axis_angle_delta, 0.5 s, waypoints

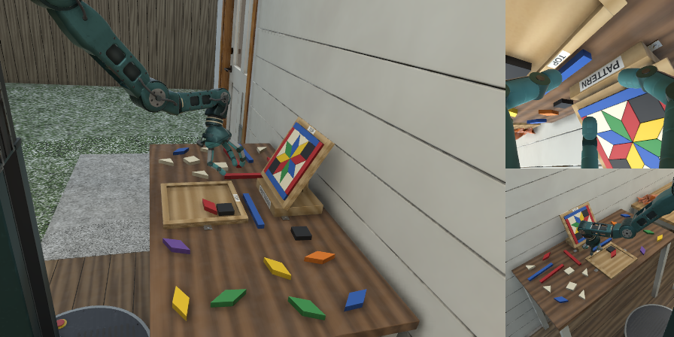R 557 119 930, 45 -33 -83, 89 22 40, 67, tips 0 -41 149, 36 21 149, -36 21 149. Base. Camera 226 -930 1431, 33 85 -42, 94 -32 9

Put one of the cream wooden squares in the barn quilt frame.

position: -1.2 8.9 4.0; rotation: 0.23 -0.40 -0.89 57.9; gripper: 6.6; thumb: 0.0 0.0 0.0; index: -0.1 0.0 -0.1; middle: 0.0 0.0 0.0
